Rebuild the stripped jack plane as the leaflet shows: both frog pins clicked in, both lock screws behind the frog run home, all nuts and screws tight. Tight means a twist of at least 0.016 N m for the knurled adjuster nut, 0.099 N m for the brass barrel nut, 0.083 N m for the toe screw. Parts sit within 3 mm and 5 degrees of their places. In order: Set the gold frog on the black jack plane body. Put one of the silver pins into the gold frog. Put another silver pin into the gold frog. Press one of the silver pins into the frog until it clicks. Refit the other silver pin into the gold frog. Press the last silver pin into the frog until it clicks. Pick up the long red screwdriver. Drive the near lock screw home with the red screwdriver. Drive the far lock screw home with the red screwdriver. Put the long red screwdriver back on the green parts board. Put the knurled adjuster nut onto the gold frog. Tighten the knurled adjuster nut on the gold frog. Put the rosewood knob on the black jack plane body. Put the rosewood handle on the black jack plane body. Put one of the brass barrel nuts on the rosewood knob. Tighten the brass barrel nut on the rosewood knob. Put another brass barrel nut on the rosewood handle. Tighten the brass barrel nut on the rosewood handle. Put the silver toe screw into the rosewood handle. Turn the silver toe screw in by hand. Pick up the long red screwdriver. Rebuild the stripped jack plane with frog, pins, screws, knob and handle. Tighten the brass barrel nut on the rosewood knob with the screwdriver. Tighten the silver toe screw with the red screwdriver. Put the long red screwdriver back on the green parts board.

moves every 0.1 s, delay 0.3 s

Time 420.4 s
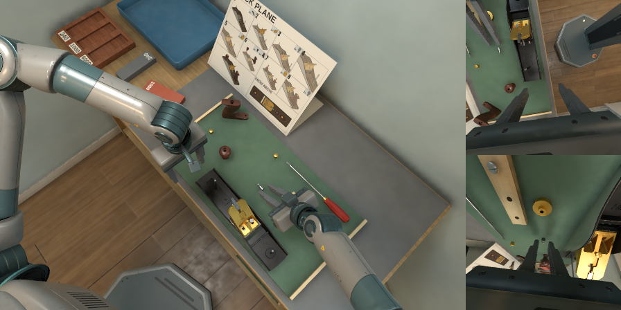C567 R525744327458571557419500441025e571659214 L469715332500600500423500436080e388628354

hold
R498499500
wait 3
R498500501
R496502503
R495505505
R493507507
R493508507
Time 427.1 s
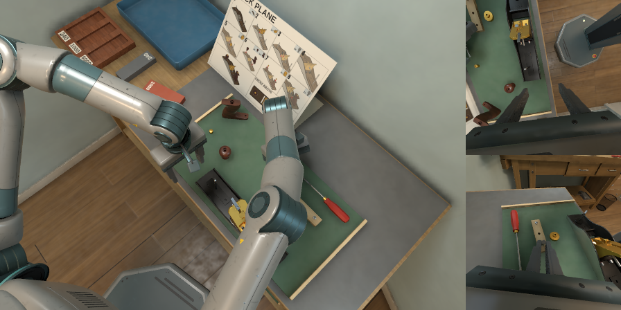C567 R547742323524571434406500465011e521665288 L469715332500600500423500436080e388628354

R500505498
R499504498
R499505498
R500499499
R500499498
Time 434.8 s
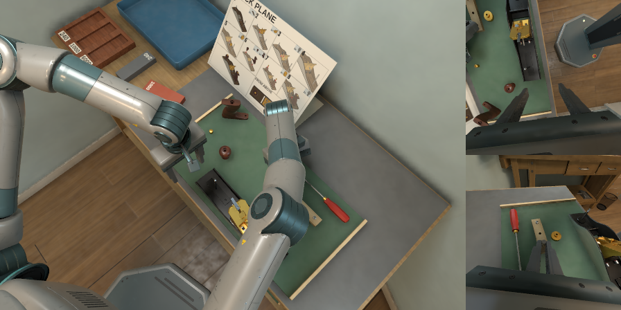C567 R548745322524571433406500466011e523667287 L468715332500600500423500436080e388628354

R498502498
R501501500
hold
R501500500500499500500
R500501499
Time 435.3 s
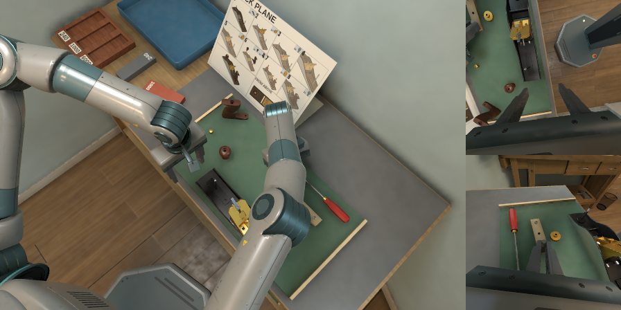C567 R548745321524571433406500466011e523666287 L469715332500600500423500436080e388628354

hold
R500502499
R500502498
R500502498500500500500
hold
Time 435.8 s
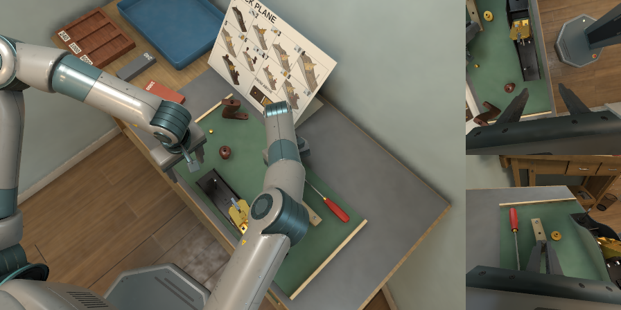C567 R548746322524570433406500465011e523667287 L468715332500600500423500436080e388628353

R499502498
R499503498500501500500
hold
R500502498
R500502498500500500500
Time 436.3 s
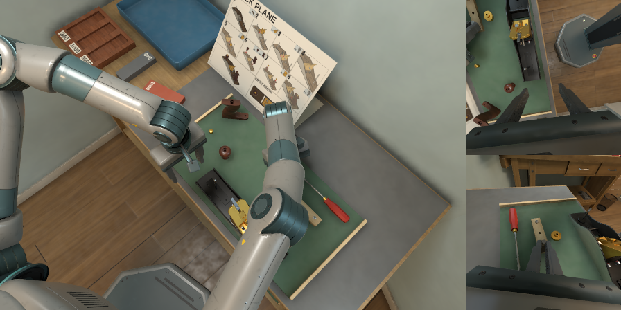C567 R548746322525570433406500465011e523668287 L468715332500600500423500436080e388628354

R500501498499500500500
R500499499500500500500
hold
hold
hold
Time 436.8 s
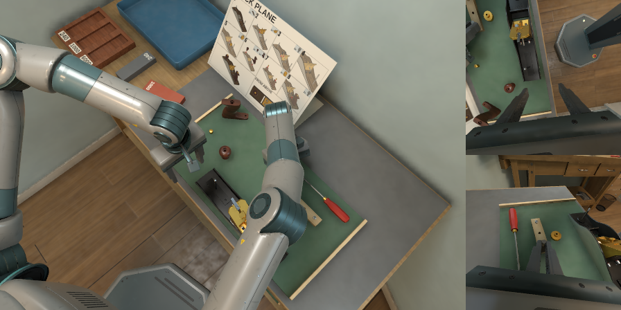C567 R548746322524569432406500466011e522668288 L468715332500600500423500436080e388628354

hold
R500499498501500500511
hold
hold
R500500498500500500500
hold
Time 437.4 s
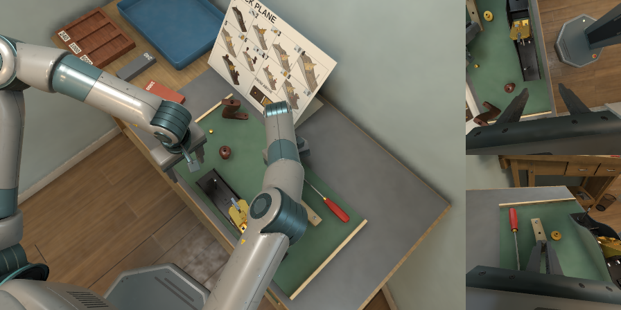C567 R548746322524570432406500466011e523668288 L468715332500600500423500436080e388628354

hold
R499499499
hold
hold
R498494502
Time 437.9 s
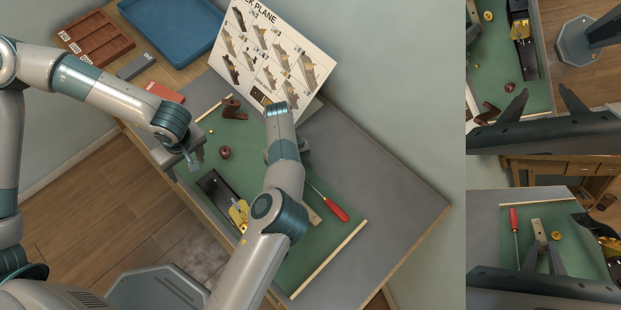C567 R548746322524570433406500466022e523668287 L468715332500600500423500436080e388628354

R496487509
R493479513501494502500
R491476512504485506500
R493478506506474511500
R496485499508464514500
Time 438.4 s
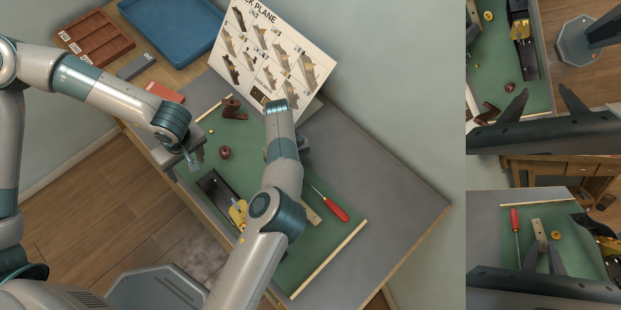C567 R548744323524570433406500466022e522668288 L469715332500600500423500436080e388628354

R497492493508457516500e535453460
R497496490508452516500e544462451
R497497488508450515503e551474445
R497497487508448513500e553485442
R496496487507448510500e549489441
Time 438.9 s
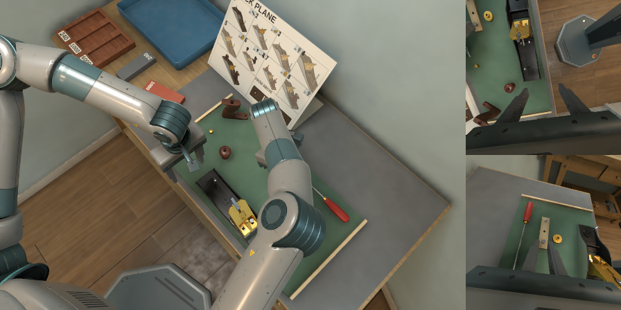C567 R546737325537580453431490429022e527651280 L468715332500600500423500436080e388628354

R495496486507447507500e543490441
R493496486506447504500
R493495486506446501500
R493496488506448499500
R494497491506453497500e528504447
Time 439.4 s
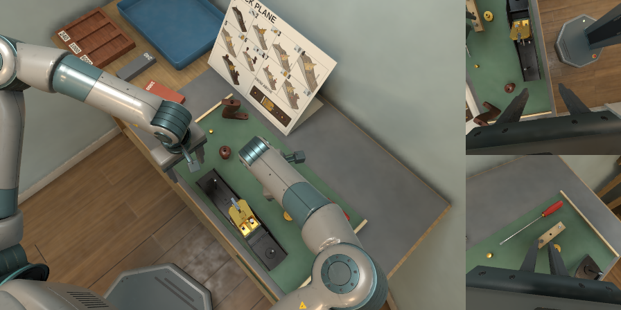C567 R545737320545589494500493400025e547642256 L469715332500600500423500436080e388628354

R496501494505463497500
R499506497503477498500
R501509499
hold
hold
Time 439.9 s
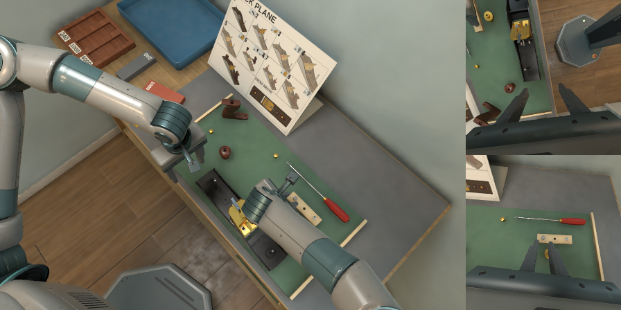C567 R543736316539587531563500422025e560641233 L469715332500600500423500436080e388628354

hold
hold
hold
hold
R499499500
hold
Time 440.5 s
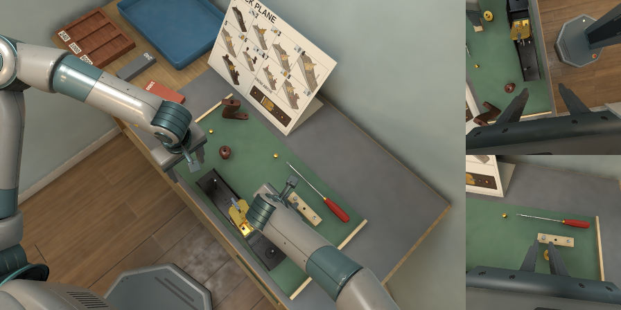C567 R543738316537587533567500426025e562644230 L469715332500600500423500436080e388628354

hold
R499499500
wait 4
R501503502
R503508504
R506513506500500499500
R507516506
R506516505
R505514504e505517504
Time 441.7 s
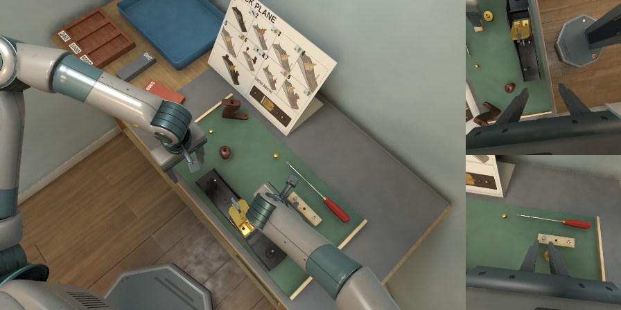C567 R544739317537587533567500425025e562645231 L469715332500600500423500436080e388628354

R504510503e506518502
R503506502e506517500
hold
hold
hold
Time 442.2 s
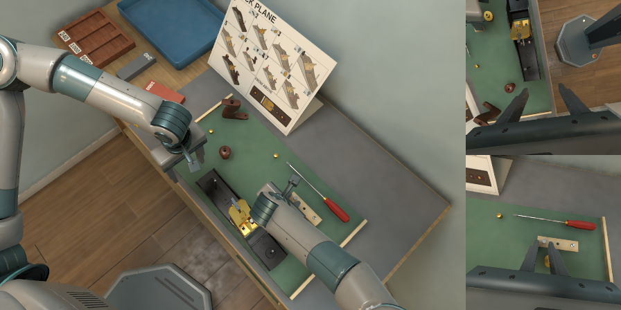C567 R546746319538587533567499425025e563650233 L469715332500600500423500436080e388628354

hold
R499500499501500500475
hold
hold
hold
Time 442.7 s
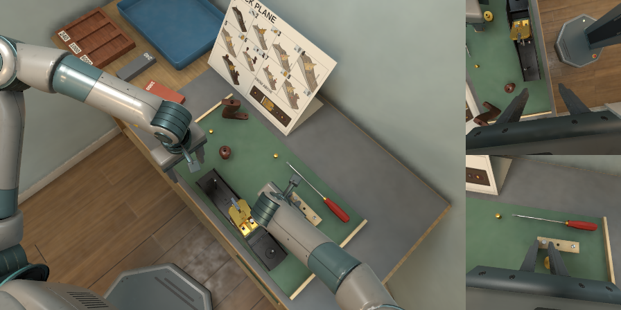C567 R547746320538587533567499426025e564653233 L469715332500600500423500436080e388628354

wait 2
R498496500
R498491500
R499478500
R498466498499498500500
R490459492495488502500
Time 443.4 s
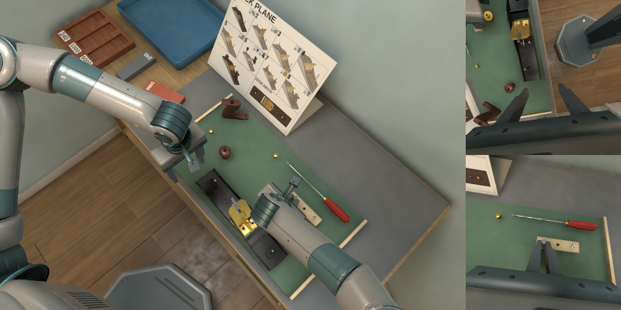C567 R547747319538586534567500426011e565653232 L469715332500600500423500436080e388628354

R480459485490476504500e499475474
R471465478487463506500e503481466
R465472472487453507500e506490462
R460478469490447508500
R458481468494443509500
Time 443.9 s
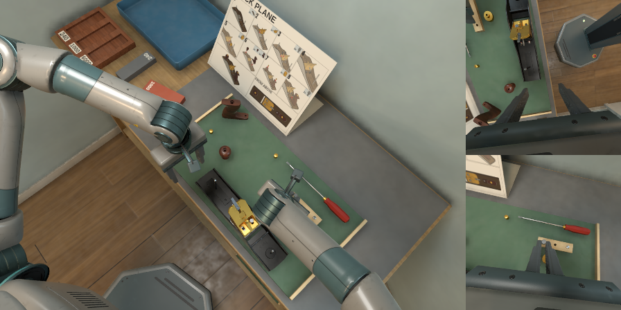C567 R544734318532588534575498434011e564646226 L469715332500600500423500436080e388628354

R456485466499442509500
R455488466504442509500
R457495467510442508500e514536459
R460502470515445508500e513541461
R468517476513459506500e511538471
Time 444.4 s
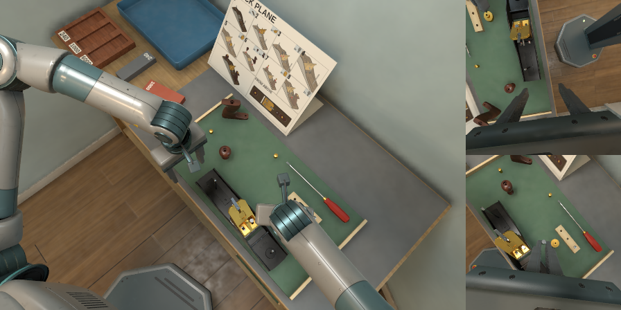C567 R529725306498594533600502501011e568647209 L469715332500600500423500436080e389628354

R477530482509476504500e508533484
R486533489504489502500e505523495
R493527495
R497516498
hold
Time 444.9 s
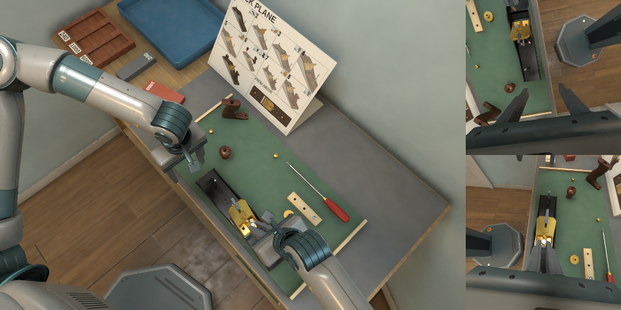C567 R514728294466587535577504564011e573661194 L469714332500600500423500436080e388628354

hold
hold
hold
hold
hold
